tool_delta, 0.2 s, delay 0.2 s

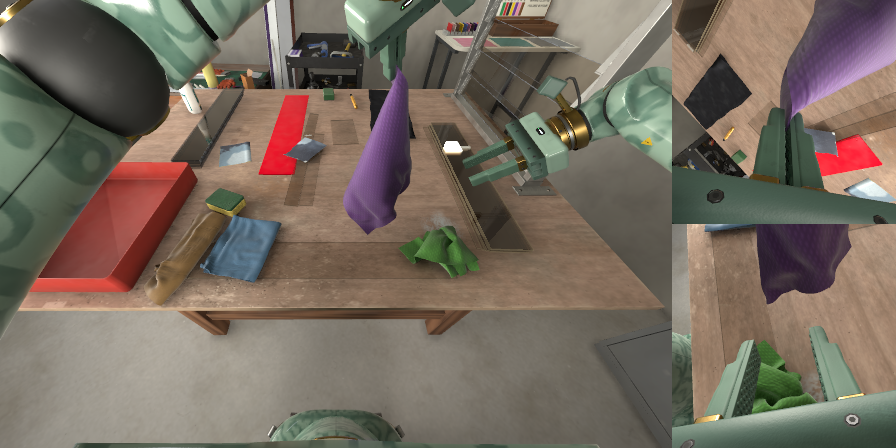R 271 278 370, -76 64 10, 8 -6 99, 40. L 91 122 430, 23 85 48, -79 45 -42, 2. Base. Head 0 50. Camera 498, 0 77 64, 100 0 0

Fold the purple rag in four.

R484483494500482499500 L507492516506501468498 B500500500
